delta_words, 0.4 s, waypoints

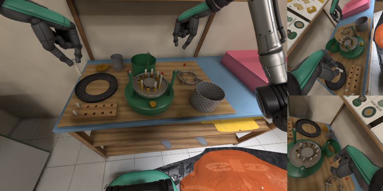R 153 170 427, 0 100 0, -71 0 70, 9, tips 15 30 124, 15 64 126, 7 44 74, -10 40 66, -22 39 59. L -194 151 262, 0 100 -1, -63 0 -78, 0, tips 15 -36 124, 16 -56 125, 6 -44 65, -9 -41 57, -21 -40 53. Base. Head -6 40. Camera 446, 1 75 66, 100 -2 0

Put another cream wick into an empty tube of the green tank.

R right 0 tipaway 0 close 1t500500500i500499500m500500500r500500500l500500500 L right 99 up 19 away 30 tipaway 0 open 1t501493498i501507498m500499497r499498499l500498498 B500500500 E500500
